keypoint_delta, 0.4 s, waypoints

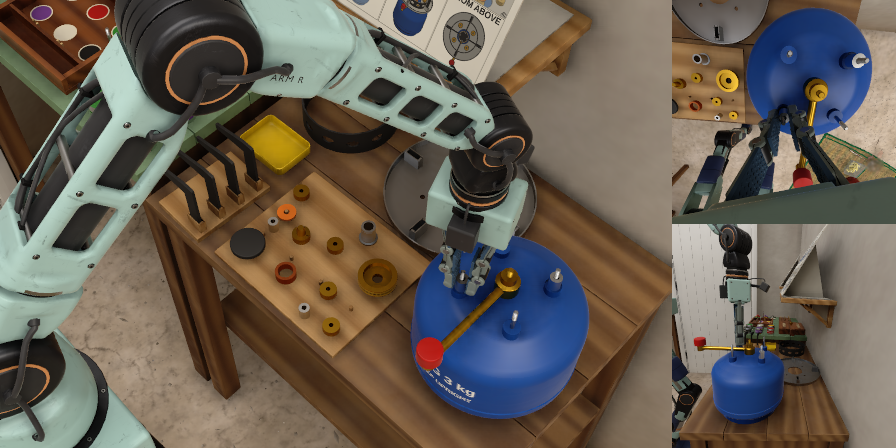R 138 997 610, 0 100 0, 91 0 -42, 15. Camera 1214, -2 82 57, 100 2 0

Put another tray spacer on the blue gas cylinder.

R500500500490500505510500495
